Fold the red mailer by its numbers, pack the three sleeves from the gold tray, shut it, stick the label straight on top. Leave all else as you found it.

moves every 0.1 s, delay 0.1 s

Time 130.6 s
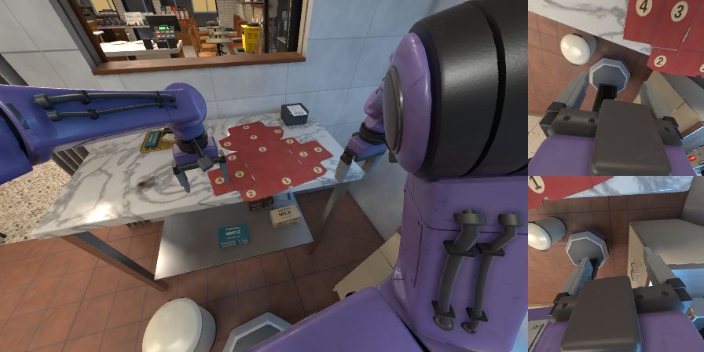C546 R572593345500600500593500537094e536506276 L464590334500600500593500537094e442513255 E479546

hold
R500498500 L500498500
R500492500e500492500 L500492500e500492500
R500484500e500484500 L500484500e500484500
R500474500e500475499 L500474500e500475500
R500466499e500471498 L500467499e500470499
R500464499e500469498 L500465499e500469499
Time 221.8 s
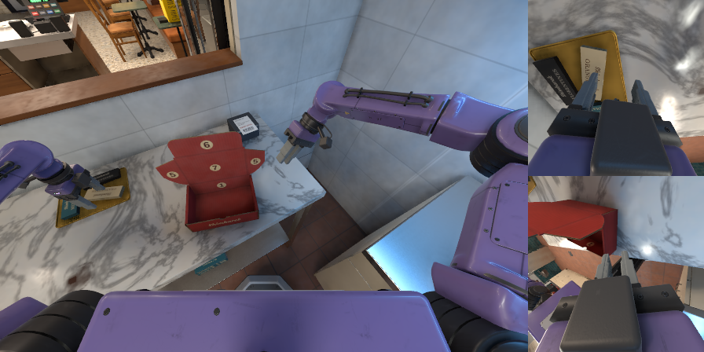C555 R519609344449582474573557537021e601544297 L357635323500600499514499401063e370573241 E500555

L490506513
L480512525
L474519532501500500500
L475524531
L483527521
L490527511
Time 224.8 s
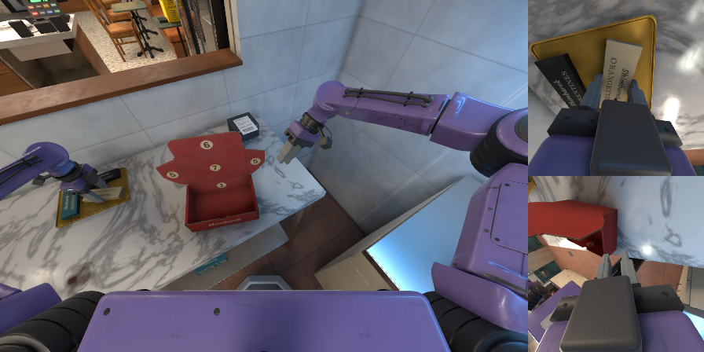C555 R519609344449582474573557537021e601544297 L349647333500600500514500401047e373564258 E500555

L509455502
L512443502
L520441498
L530445494
L543456487499499500500
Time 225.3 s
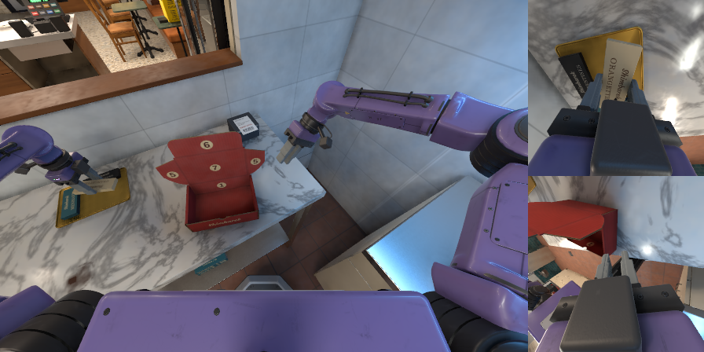C555 R519609344449582474573557537021e601544297 L354629334500600501514501401047e372564252 E500555

L555470481
L564482476499498500500
L570491473500498500500
L573496472500497500500
L574498471
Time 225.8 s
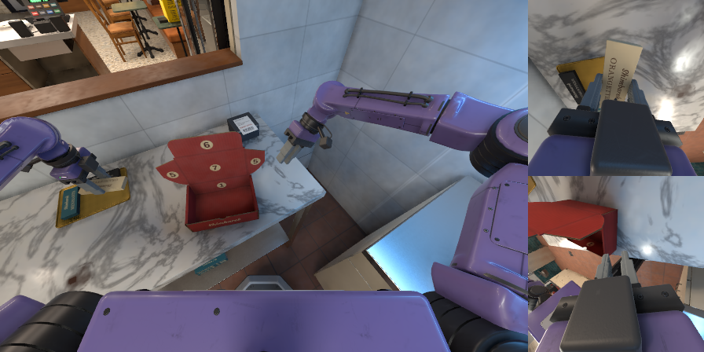C555 R519609344449582474573557537021e601544297 L377621326499600501516501401047e370572242 E500555

L574499470499498500500
L574499470499498499500
L574500470499498499500
L575499471499497499500
L576500474
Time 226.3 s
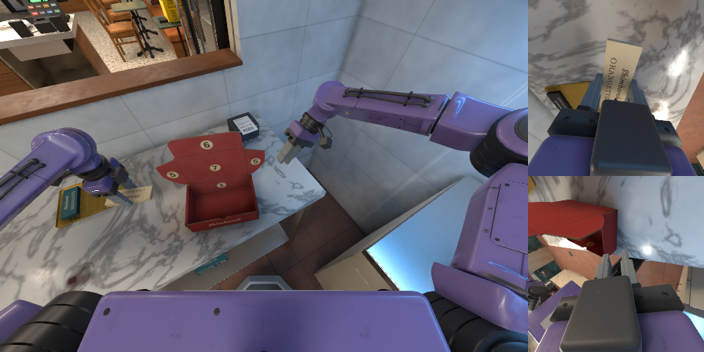C555 R519609344449582474573557537021e601544297 L404620315499600501519501402047e371576239 E500555

L577500480499498499500
L578500489
L578500499
L578500507e522436566
L578501512e532439571
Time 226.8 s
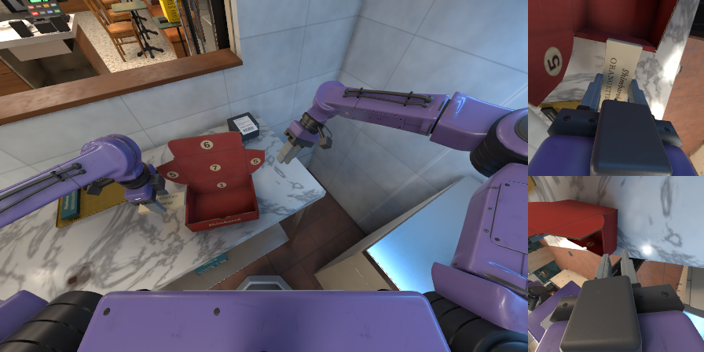C555 R519609344449582474573557537021e601543297 L432620312499600500521500402047e373559254 E500555

L579501514e541447572
L580501515e549455571
L577506514e553466566
L571516513e553479560
L556530509e545494550
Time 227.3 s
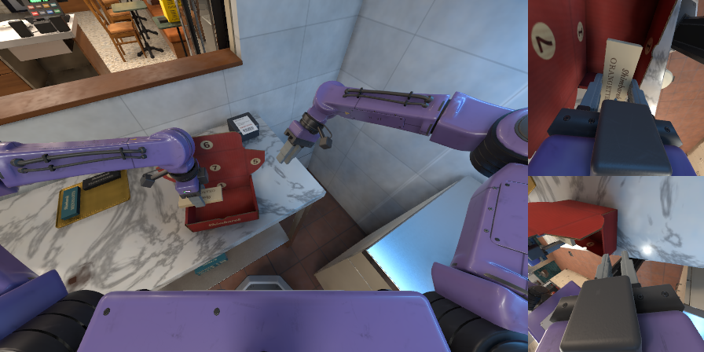C555 R519609344449582474573557537021e600543297 L459621318499600500521500402047e390542279 E500555

L537545506e533509539
L519554502e521519529
L508559500e513525523
L503554499e509525518
L501545499e507522514
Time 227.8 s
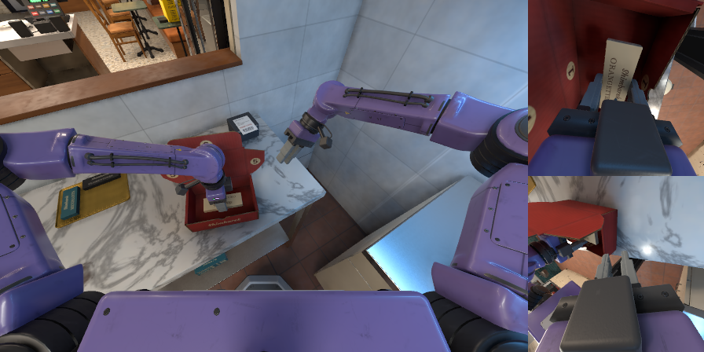C555 R519609344449582474573557537021e601543297 L469639319499600500521500402047e399547292 E500555

L501532499e504516509
hold
hold
hold
hold
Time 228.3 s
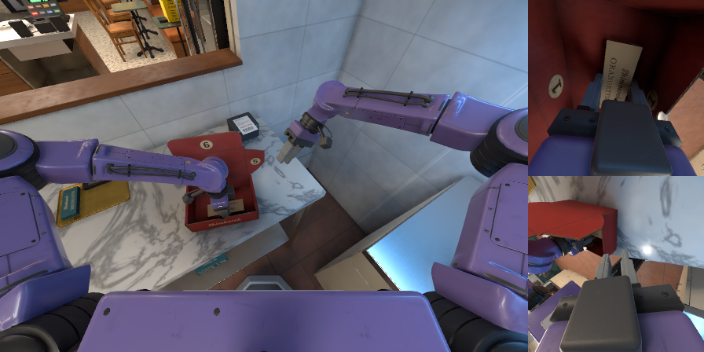C555 R519609344449582474573557537021e601543297 L469647319500600500521500402047e400551294 E500555

hold
L500478500500500500516
L500456500
L499435500e489470479
L494430498e485471474
L478440494e475482466
